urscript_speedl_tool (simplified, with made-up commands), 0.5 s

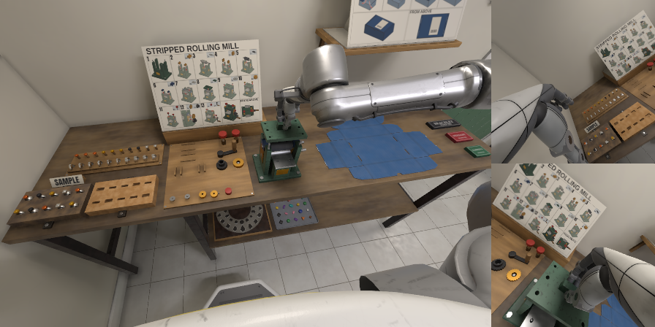R 121 386 466, 1 100 -3, -17 3 99, 10, tips 16 38 134, 25 64 136, 7 64 136, -11 46 60. L -569 155 219, 0 100 0, 16 0 -99, 104, tips 9 10 133, 25 -112 135, 6 -113 135, -11 -113 131. Base. Head -9 51. Camera 600, 0 78 62, 100 0 0

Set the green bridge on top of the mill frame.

right: speedl(in_tool([0.002, -0.001, 0.010, -0.09, -0.02, -0.01]), a=5)
right: rq_move(255)
right: set_thumb([0.000, 0.000, 0.000])
right: set_index([0.000, 0.000, 0.000])
right: set_middle([0.000, 0.000, 0.000])
right: set_ring([0.000, 0.000, 0.000])
left: speedl(in_tool([0.000, 0.000, 0.000, 0.00, 0.00, 0.00]), a=5)
left: rq_move(0)
left: set_thumb([0.000, 0.000, 0.000])
left: set_index([0.000, 0.000, 0.000])
left: set_middle([0.000, 0.000, 0.000])
left: set_ring([0.000, 0.000, 0.000])
set_base([0.000, 0.000, 0.000])
set_head([0.00, 0.00])
